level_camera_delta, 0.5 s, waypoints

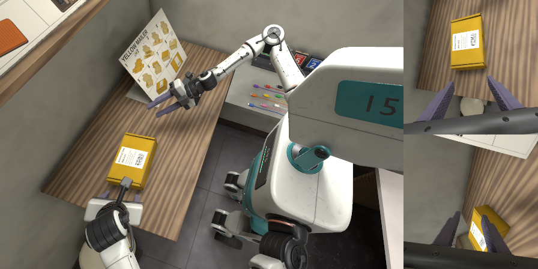R -139 708 481, -84 47 -27, 51 86 -9, 50. L -200 680 117, -20 89 40, 97 25 -7, 80. Base. Camera 874, 8 88 47, 100 -9 0

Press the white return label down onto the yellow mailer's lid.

R500500500 L499494480500500500500 B500500500
